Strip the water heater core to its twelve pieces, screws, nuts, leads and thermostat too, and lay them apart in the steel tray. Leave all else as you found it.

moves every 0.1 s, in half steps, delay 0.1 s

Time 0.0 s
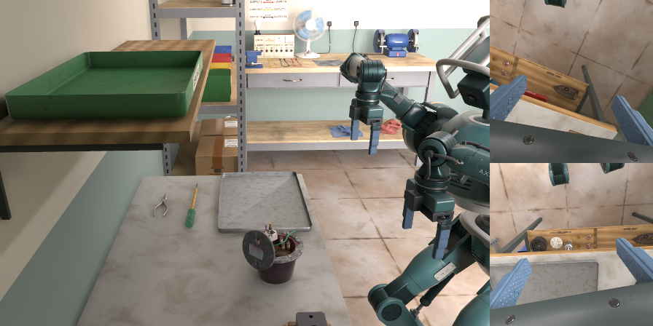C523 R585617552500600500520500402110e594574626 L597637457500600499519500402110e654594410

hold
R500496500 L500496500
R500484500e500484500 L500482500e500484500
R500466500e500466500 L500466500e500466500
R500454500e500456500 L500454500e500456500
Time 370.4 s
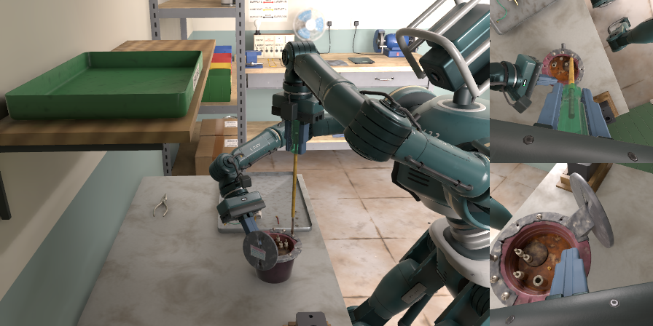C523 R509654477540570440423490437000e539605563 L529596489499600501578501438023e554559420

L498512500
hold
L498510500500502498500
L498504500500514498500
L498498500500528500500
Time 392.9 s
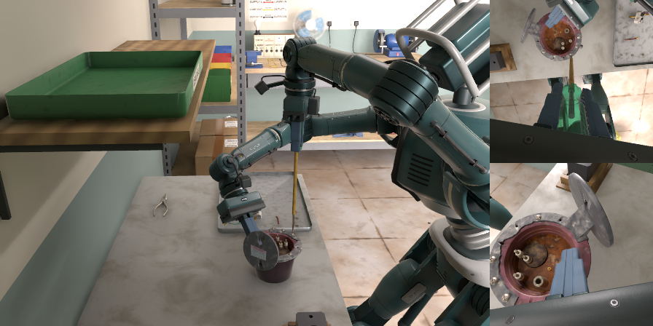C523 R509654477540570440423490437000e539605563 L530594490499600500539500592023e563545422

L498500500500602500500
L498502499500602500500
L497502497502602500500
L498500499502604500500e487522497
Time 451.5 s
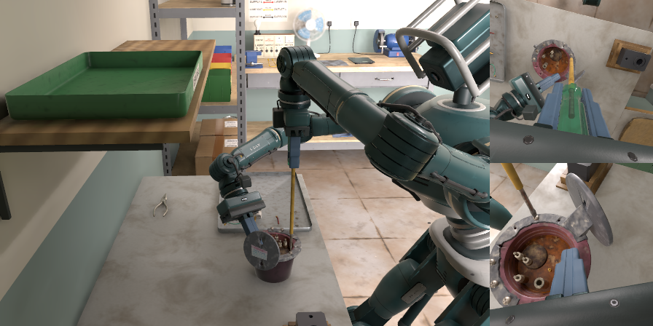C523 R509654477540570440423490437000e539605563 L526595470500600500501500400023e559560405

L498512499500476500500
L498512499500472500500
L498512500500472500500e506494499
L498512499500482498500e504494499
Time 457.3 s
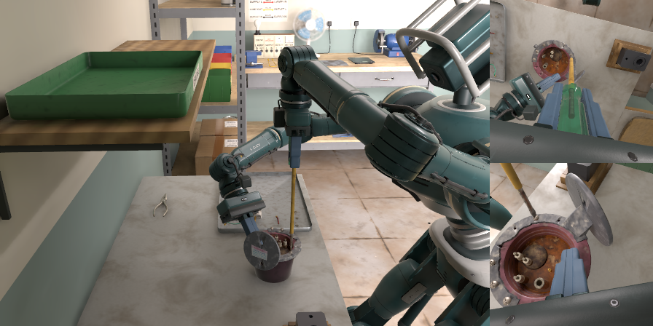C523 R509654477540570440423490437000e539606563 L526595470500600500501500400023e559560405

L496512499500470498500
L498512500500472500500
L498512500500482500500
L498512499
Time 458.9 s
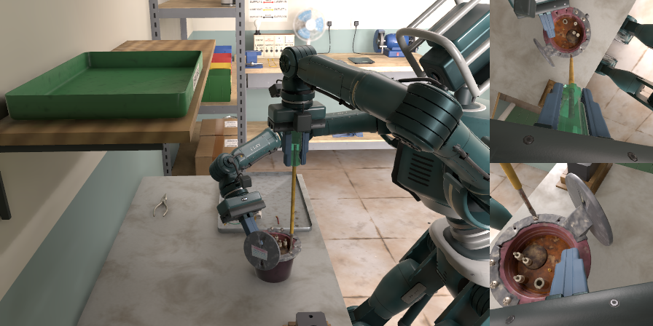C523 R509654477540570440423490437000e539605563 L527595470499600501594501534023e566549406

L498516500500390498500e515478509
L498516500500388498500e515478511
L498516500499388496500e516476513
L498516500499388496500e518476514
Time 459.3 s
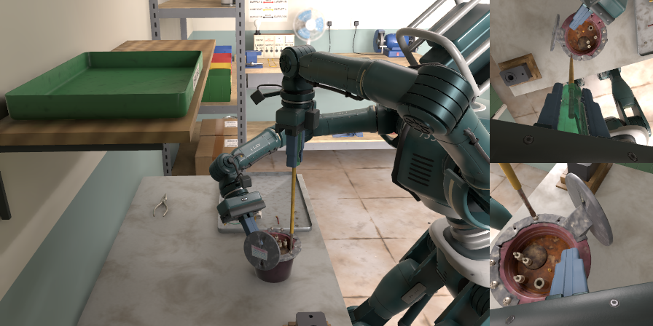C523 R509654477540570440423490437000e539605563 L527595470499600500529500596023e571542409

L498516500500388498500e518476516
L498516500500396498500e517478518
L498516500500434498500e509486512
Le501496504
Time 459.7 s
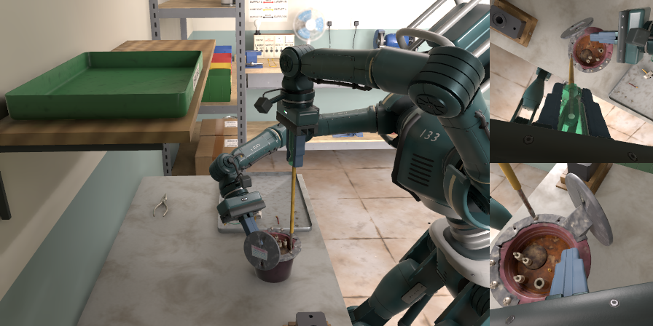C523 R509654477540570440423490437000e539606563 L527595470499600500462499592023e575537413

hold
hold
L498506500501542498500
L498498499501586498500
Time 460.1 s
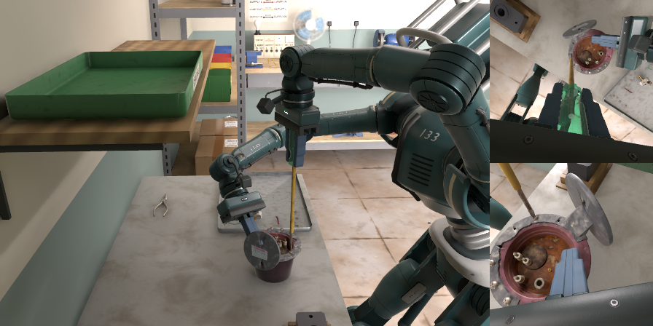C523 R509654477540570440423490437000e539605563 L527595470499600500465500593023e575537413

L498494499502602500500
L500494498502604501500e484522485
L500498498500604502500
L498500499500602500500
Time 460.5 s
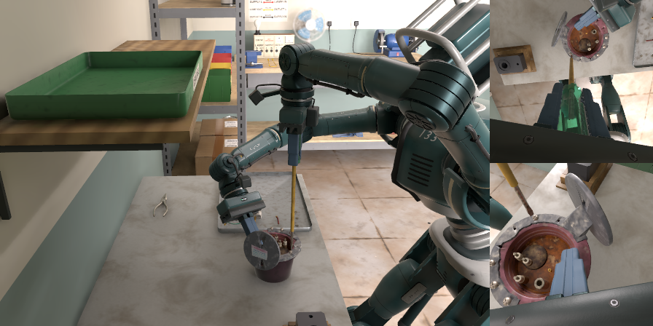C523 R508654477540570440423490437000e539605563 L527594470500600501540499592023e571542409

L498502499500602500500
L500502500500602500500e485522491
L500500500502602500500
L498498499502602501500
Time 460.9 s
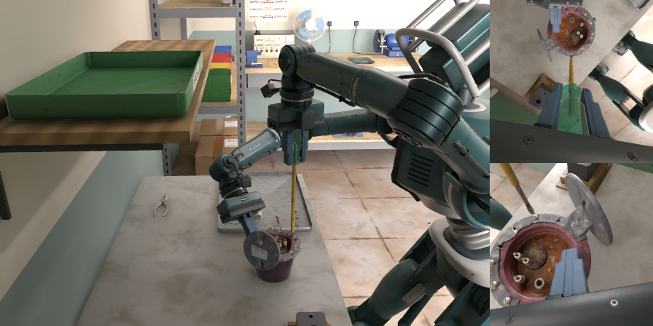C523 R508654477540570440423490437000e539605563 L527594470500600500596500527023e566549407

L498500499502602501500e486522493
L498502499500604500500
L498502499500604500500
L498500500500602500500e487520499
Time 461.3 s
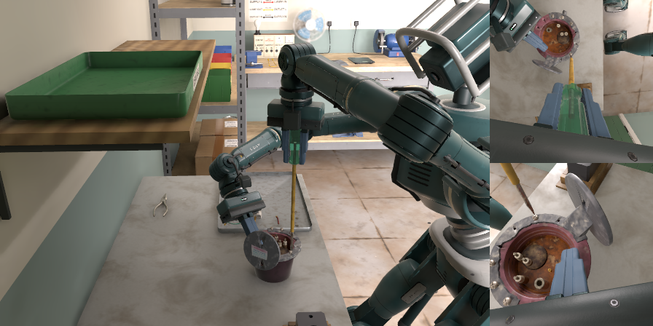C523 R508654477540570440423490437000e539605563 L526594470500600500592500460023e563553406

L498500500500602502500
L498500500500602502500
L498502500502602500500e489520499
L498502500500596500500e496508501
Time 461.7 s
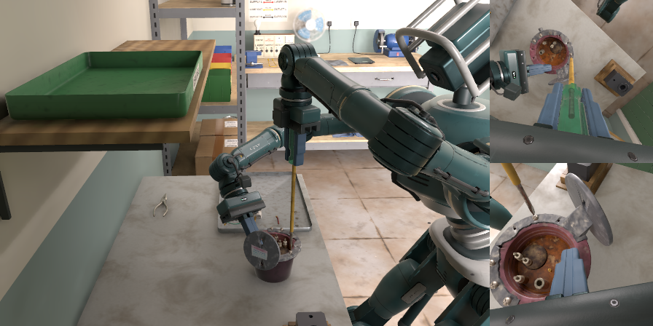C523 R508654477540570440423490437000e539605563 L526594470500600501527501404023e560559405

L498502500500560500500
L498500500500520500500
hold
L498500500500500500500
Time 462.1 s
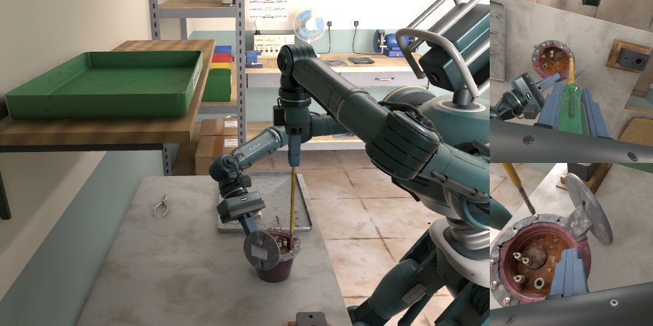C523 R508654477540570440423490437000e539606563 L526594470500600500501500400023e559560405

hold
L498502500
L499504502
hold
L500506500
L500508500
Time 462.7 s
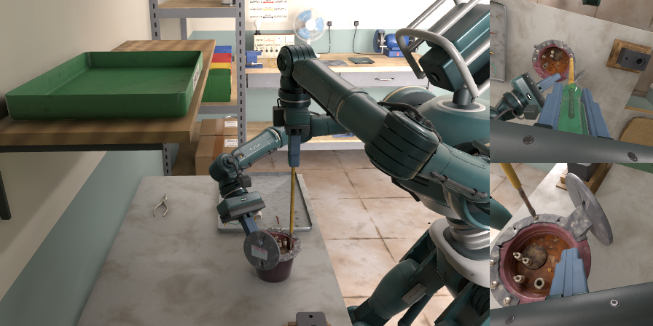C523 R508654477540570440423490437000e539606563 L526595470500600500501500400023e559560406

L498510500500498500500
L498512500500488500500
L498512499500476500500
L496512499500470498500e505494497
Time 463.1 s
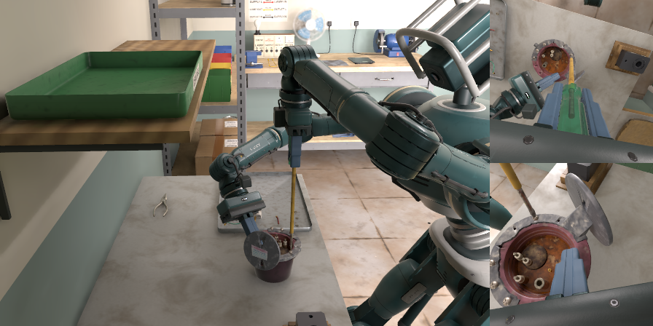C523 R509654477540570440423490437000e539606563 L526595470499600500507500400023e559560405

L496512499500472498500
L498512500500482498500
hold
L498512499
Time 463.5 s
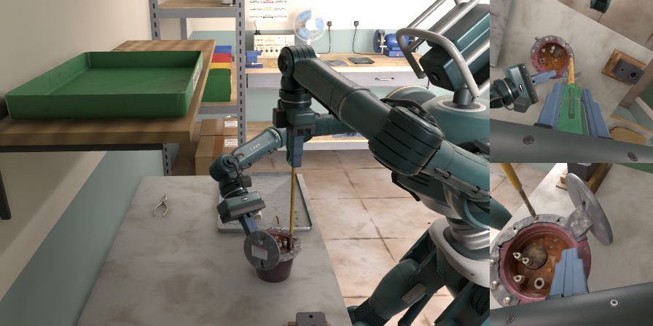C523 R509654477540570440423490437000e539605563 L526595470500600500523500403023e560558406

hold
L498512499500492498500
L498512499500452498500
L500514498500412498500
L500514498500394498500e514480499
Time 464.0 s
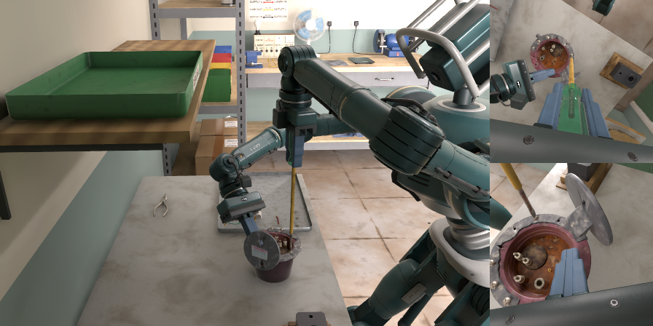C523 R509654477540570440423490437000e539605563 L526595470500600500545501411023e561557405

L500516500500388498500e515478500
L498516500499388496500e513480503
L498516500499388496500e513480503
L500516500499388496500e513480503
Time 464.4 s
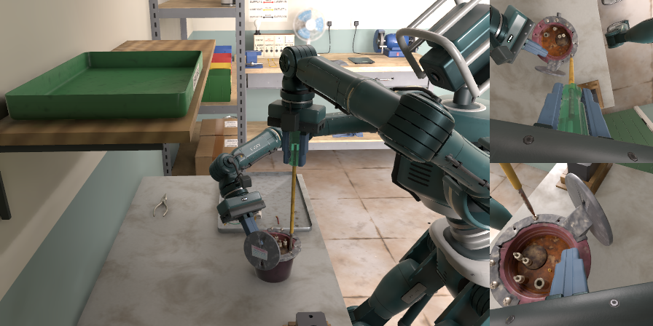C523 R509654477540570440423490437000e539606563 L526595470499600500596501472023e565551406

L500516500500388498500e514478505
L498516500499388496500e514478507
L498516500499388496500e515478509
L498516500499388496500e515478511
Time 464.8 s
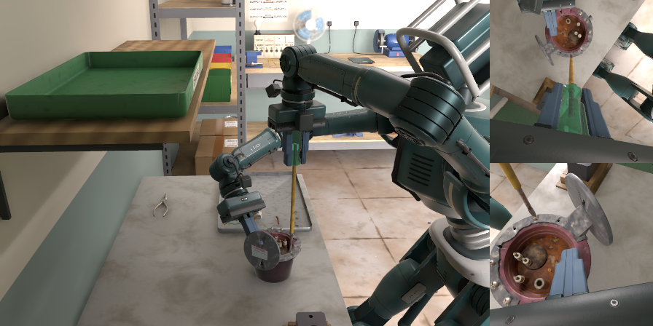C523 R509654477540570440423490437000e539605563 L527595470499600500585501552023e568545408

L498516500500388498500e515478511
L498516500500388498500e516478513
L498516500501388496500e518476516
L496516501501388496500
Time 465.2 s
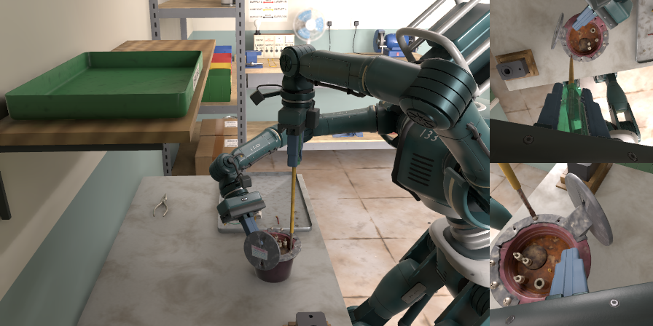C523 R509654477540570440423490437000e539605563 L527595470499600500519500598023e573539411

L496516501500396498500
L498516500500434498500
hold
L498516499501494498500
